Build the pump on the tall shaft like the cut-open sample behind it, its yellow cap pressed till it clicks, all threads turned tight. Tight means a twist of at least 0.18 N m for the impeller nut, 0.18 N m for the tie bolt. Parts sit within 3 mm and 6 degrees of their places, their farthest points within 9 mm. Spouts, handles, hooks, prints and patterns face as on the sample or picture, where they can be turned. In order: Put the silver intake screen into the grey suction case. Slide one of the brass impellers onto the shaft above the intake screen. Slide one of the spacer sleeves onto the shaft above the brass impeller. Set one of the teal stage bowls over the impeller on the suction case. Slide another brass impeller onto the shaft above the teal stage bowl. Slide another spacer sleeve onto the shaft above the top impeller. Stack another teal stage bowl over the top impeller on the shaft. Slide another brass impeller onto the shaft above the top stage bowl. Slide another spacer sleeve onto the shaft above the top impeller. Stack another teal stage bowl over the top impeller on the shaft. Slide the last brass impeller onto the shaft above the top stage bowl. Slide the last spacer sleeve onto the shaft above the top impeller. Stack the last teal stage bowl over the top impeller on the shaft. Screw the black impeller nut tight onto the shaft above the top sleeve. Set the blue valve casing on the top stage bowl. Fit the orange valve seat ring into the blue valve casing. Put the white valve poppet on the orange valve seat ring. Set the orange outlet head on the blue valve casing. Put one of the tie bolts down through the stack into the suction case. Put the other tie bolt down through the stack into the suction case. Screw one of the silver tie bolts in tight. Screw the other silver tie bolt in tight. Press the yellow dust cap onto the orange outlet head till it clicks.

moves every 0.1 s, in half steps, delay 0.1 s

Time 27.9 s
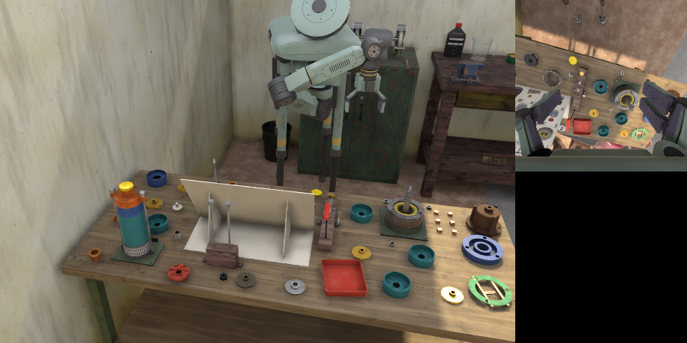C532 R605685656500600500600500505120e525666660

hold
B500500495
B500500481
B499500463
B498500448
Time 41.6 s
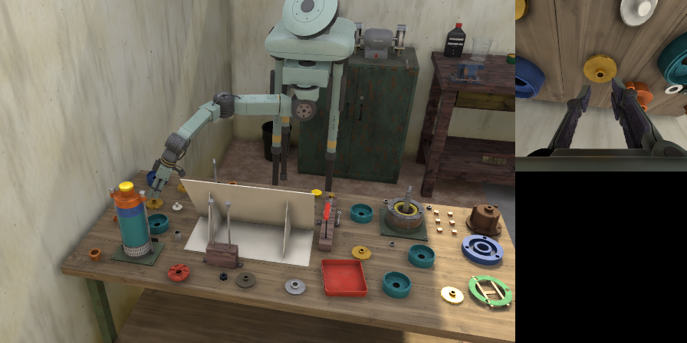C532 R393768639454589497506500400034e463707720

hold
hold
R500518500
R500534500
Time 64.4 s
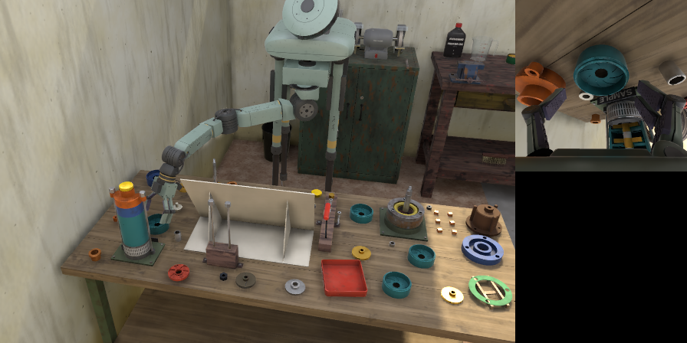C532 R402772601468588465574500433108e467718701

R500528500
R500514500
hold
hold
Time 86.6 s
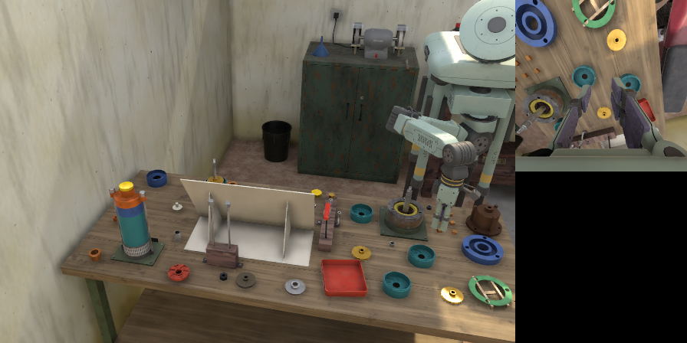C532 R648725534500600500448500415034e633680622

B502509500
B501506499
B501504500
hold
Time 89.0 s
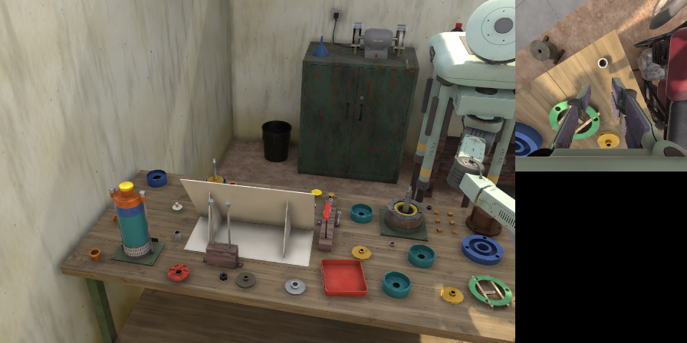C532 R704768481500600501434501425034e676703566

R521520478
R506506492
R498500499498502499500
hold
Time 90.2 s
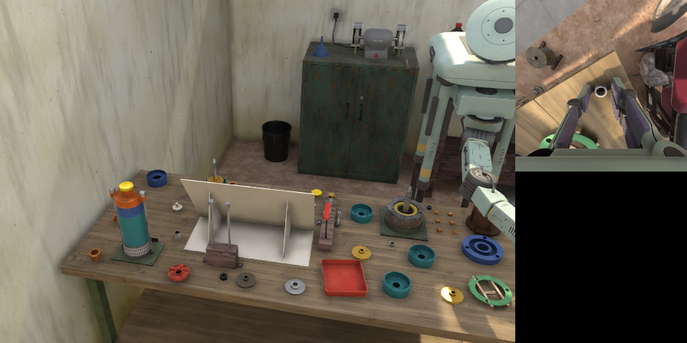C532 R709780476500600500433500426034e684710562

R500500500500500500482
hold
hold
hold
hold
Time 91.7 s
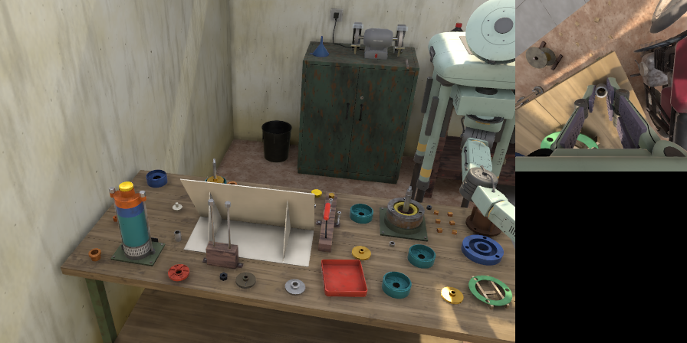C532 R709777476500600500433500426018e684708562

R500472500
R500484500
hold
R500500500
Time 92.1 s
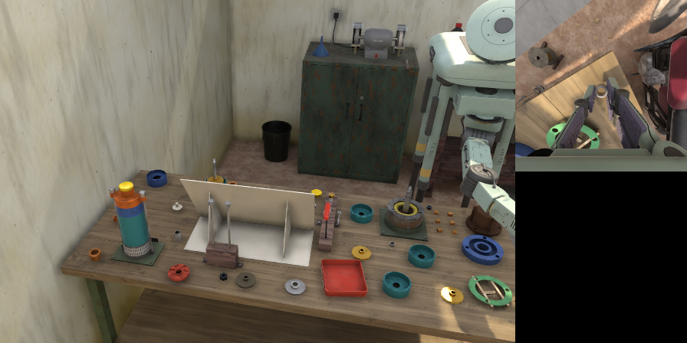C532 R709773476500600500433500426018e684706562

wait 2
B500498500
B500494500
B500490500
B500486500
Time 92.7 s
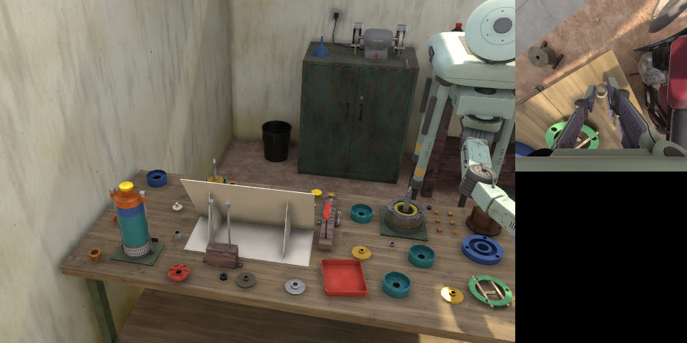C532 R708773476500600500433500426018e683706562

B500482500
B500478500
B500475500
B500472500
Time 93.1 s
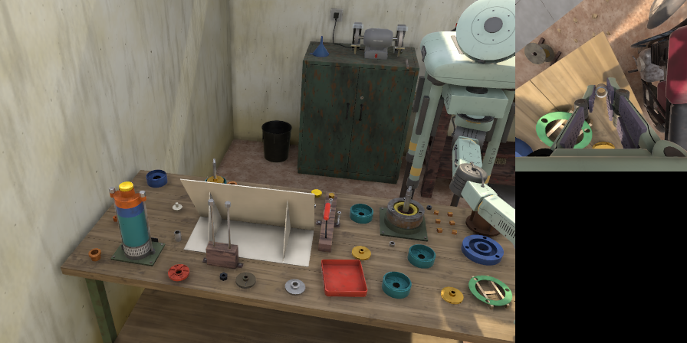C532 R699773478500600500433500426018e676706564

B500469500
B500466500
B500463500
B500462500
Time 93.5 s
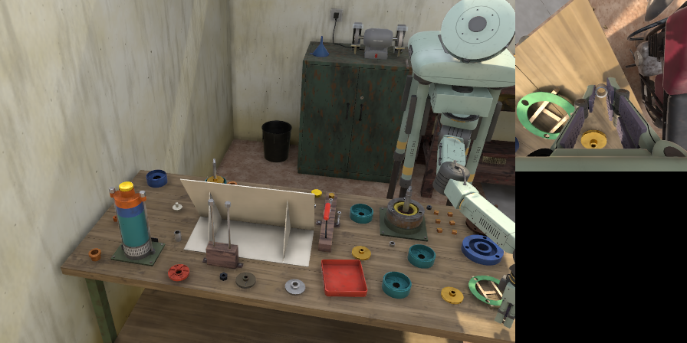C532 R686773481500600500433500426018e663706567

B500460500
B500458500
B500456500
B500456500
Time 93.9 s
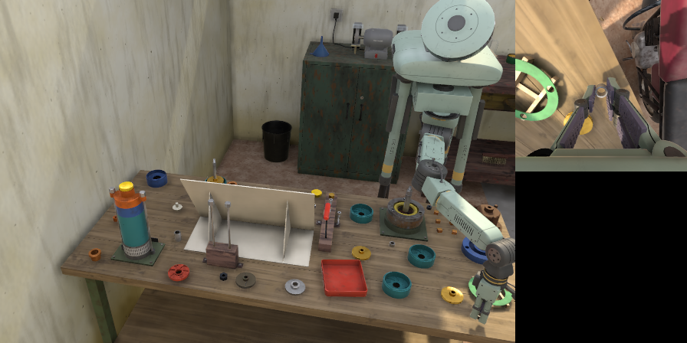C532 R668773484500600500433500426018e645706571

B500456500
B500456500
B500457500
B500458500
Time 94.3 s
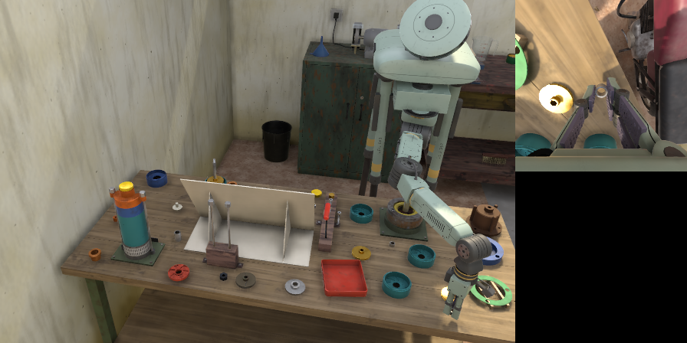C532 R649773489500600500433500426018e627706575

B500459500
B500460501
B500462501
B500464500
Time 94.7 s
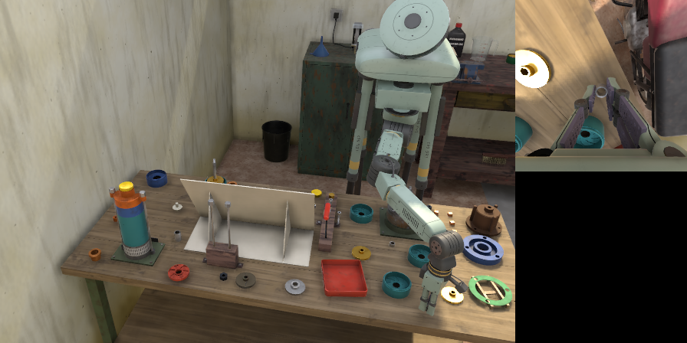C532 R632773492500600500433500426018e609706578

B500467499
B500470500
B500473500
B500476500
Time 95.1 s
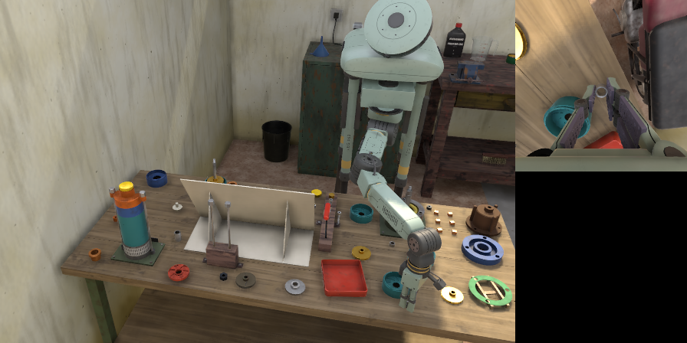C532 R618773495500600500433500426018e595706582

B500480500
B500484500
B499488500
B499492500
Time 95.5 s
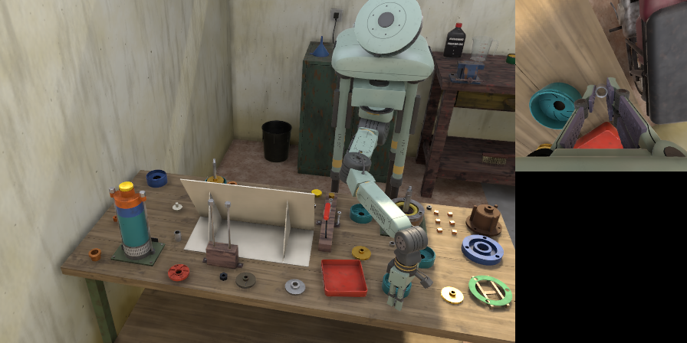C532 R610773497500600500433500426018e586706583

hold
hold
hold
hold
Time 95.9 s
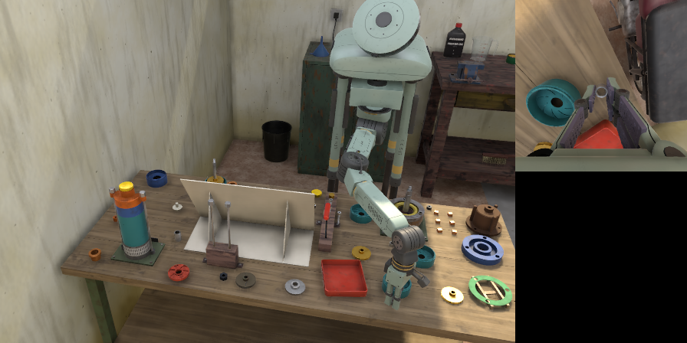C532 R609773497500600500433500426018e584706584

hold
R484480507
R469460518
R458446541
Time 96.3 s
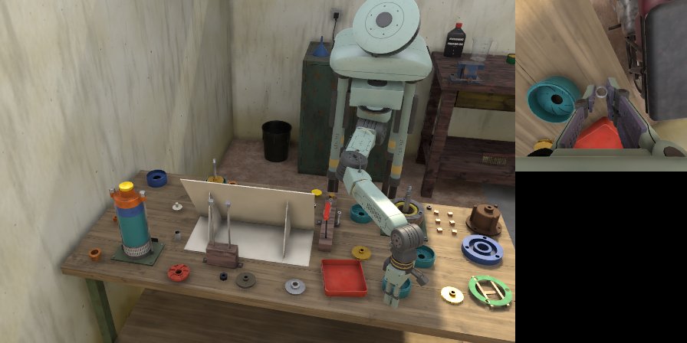C532 R606771498500600500433500426018e583706585

R457444561
R454442574
R455442579503498500500
R457442584504498501500
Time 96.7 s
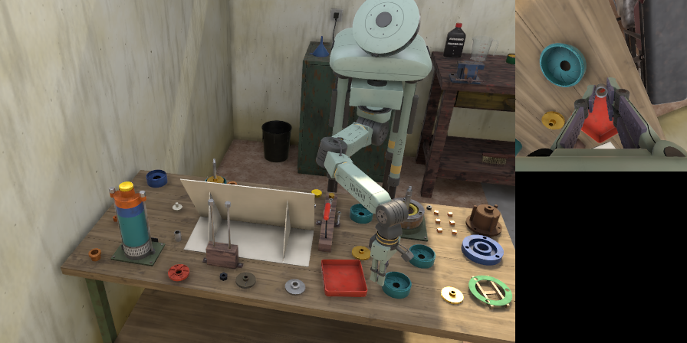C532 R597758512500600499433499426018e566697595

R458444585
R456444588
R457444586503500500500
R457446586504500501500
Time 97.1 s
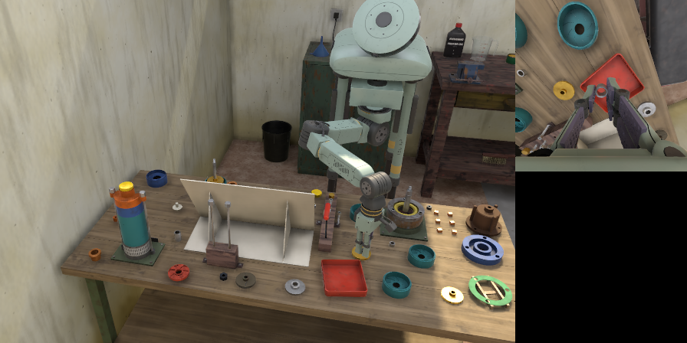C532 R587746530499600500433499425018e552688611

R457446589
R457448589
R454450589
R451452590503500500500
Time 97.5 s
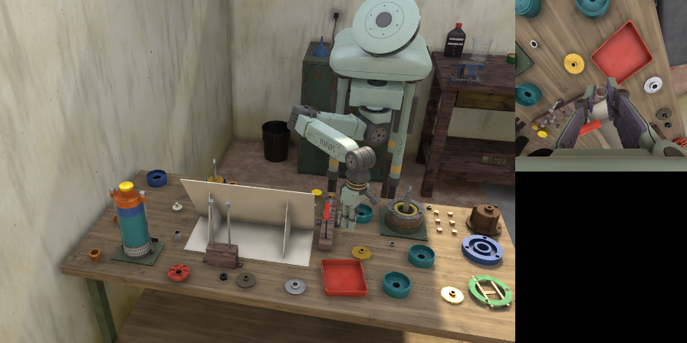C532 R577734549498600501433499425018e542681629

R451456590
R447464589
R440468591502500501500
R434476586
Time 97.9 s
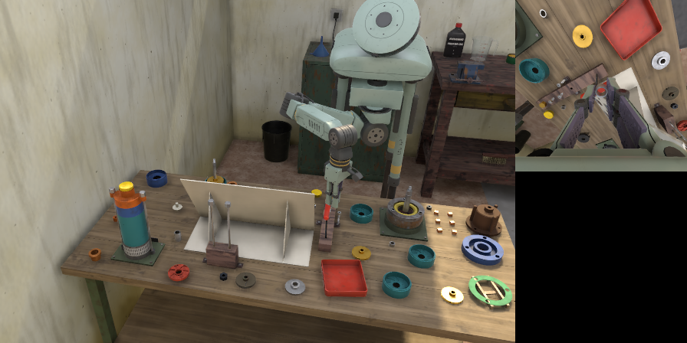C532 R566726569498600501433500425018e536677649

R428484578
R421490570
R414494569
R411496566
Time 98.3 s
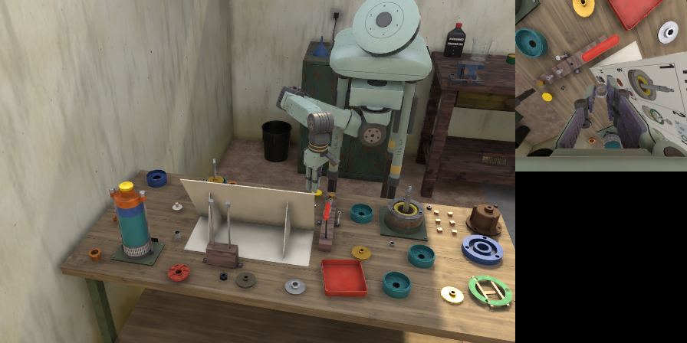C532 R549722585498600501433500425018e534678669

R408498567500500500500
R408500564
R410500561
R408500561500500500500e517488551
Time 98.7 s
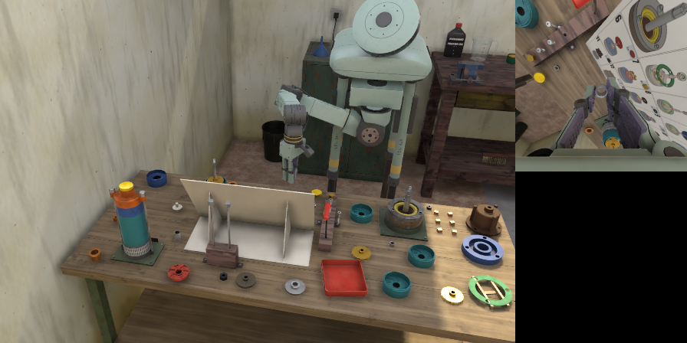C532 R529722599498600501434500425018e534683685

R406502563e520482548
R406500563
R409502560500500500500
R408504561
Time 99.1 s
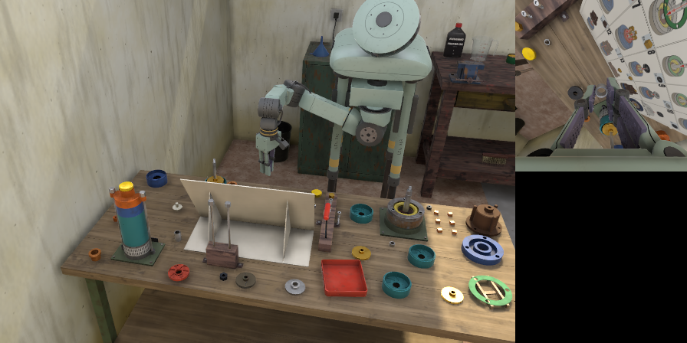C532 R508722612499600501434500425018e537682694

R409504560
R409502560499500502500
R408502561
R408504561
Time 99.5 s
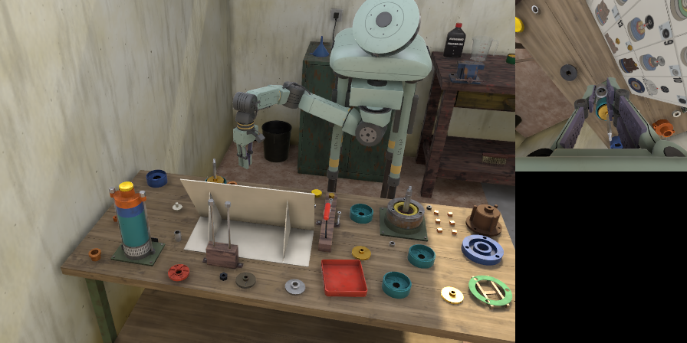C532 R488723626500600500434500425018e537685698

R407504558502502501500
R407504558
R410506555
R424506548499500502500
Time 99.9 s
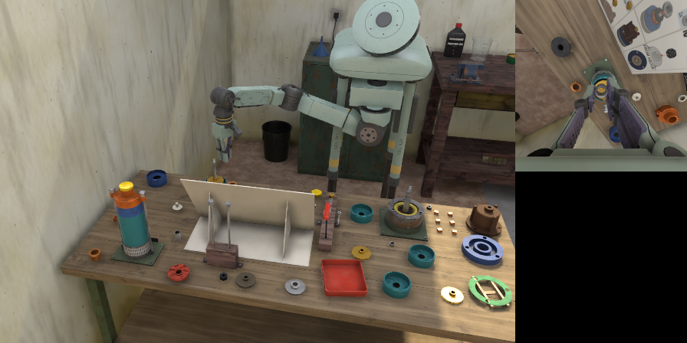C532 R465724640501600500433501426018e535687692

R441504537
R466504519
R489502504
hold
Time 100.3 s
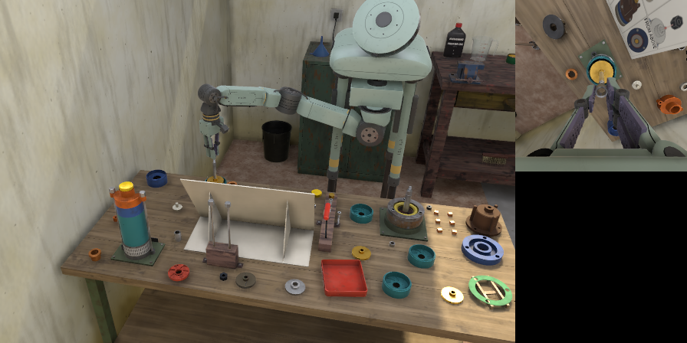C532 R457725645500600500433500426018e533687688

hold
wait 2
R500500497
R500500497
R500500497
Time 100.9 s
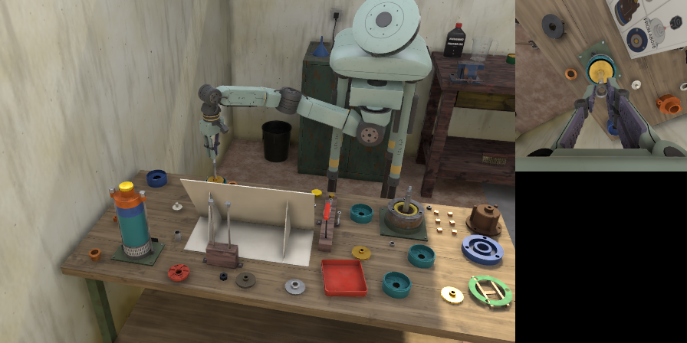C532 R457724645500600500433500426018e533687688

hold
hold
hold
R500514503
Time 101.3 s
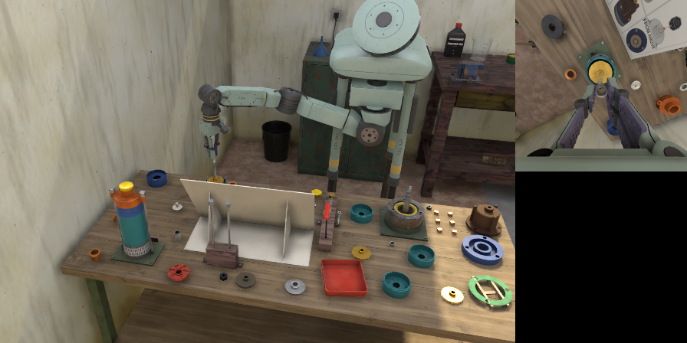C532 R457724645500600500433500426018e533687687

R501528506
R502534504
R502534501
R500546500
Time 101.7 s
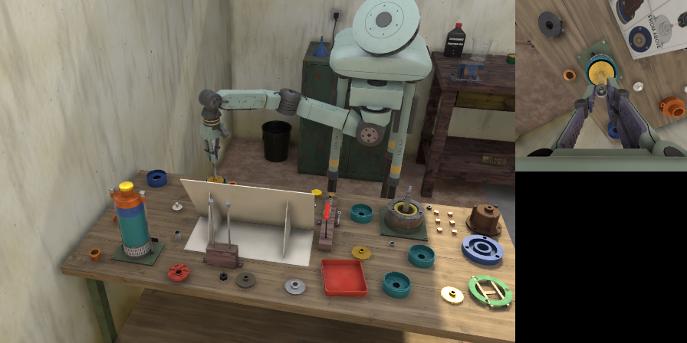C532 R457731645500600500433500426018e533691691

R499562502
R500572500
R501572498
R500552500
